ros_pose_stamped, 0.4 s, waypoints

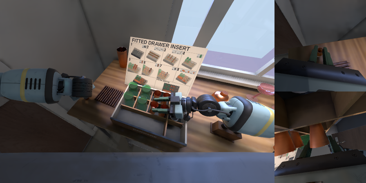R 424 -94 88, 24 87 -42, -96 27 1, 53. L 520 322 74, 46 53 -71, 75 -66 0, 18. Base. Head 0 52. Camera 193 0 493, 62 0 -79, 0 -100 0
right_pose: {position: {x: 0.4244, y: -0.0935, z: 0.0884}, orientation: {x: -0.507, y: 0.674, z: 0.328, w: 0.426}}
right_gripper: {position: 0.0526}
left_pose: {position: {x: 0.5202, y: 0.3221, z: 0.0738}, orientation: {x: -0.842, y: -0.381, z: -0.348, w: 0.159}}
left_gripper: {position: 0.0177}
base: {forward: 0.0000, left: 0.0000, turn_left: 0.000}
head: {pan: -0.001, tilt: 0.906}

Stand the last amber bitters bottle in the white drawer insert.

right_pose: {position: {x: 0.4202, y: -0.1095, z: 0.1519}, orientation: {x: -0.507, y: 0.674, z: 0.328, w: 0.426}}
left_pose: {position: {x: 0.5329, y: 0.2726, z: 0.1402}, orientation: {x: -0.873, y: -0.305, z: -0.360, w: 0.127}}
left_gripper: {position: 0.0006}
